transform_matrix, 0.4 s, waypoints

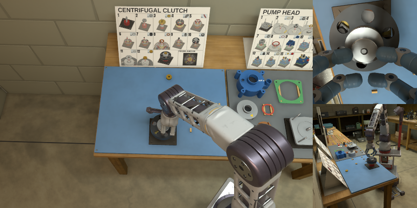R 728 -110 111, 2 1 -100, 55 -84 0, 27, tips 18 -22 131, 18 21 131, -18 11 128, -18 -11 128. Base. Camera 518 217 1199, 26 -31 -92, -77 -64 0
matrix: 0.836 0.548 0.018 0.728 0.548 -0.837 0.010 -0.110 0.021 0.001 -1.000 0.111; gripper: 0.027; thumb: 0.018 -0.022 0.131; index: 0.018 0.021 0.131; middle: -0.018 0.011 0.128; ring: -0.018 -0.011 0.128
base: 0.000 0.000 0.000

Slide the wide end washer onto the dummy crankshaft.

matrix: 0.837 0.548 0.018 0.728 0.548 -0.837 0.010 -0.110 0.020 0.001 -1.000 0.102; gripper: 0.012; thumb: 0.018 -0.016 0.128; index: 0.018 0.012 0.127; middle: -0.018 0.012 0.128; ring: -0.018 -0.012 0.128
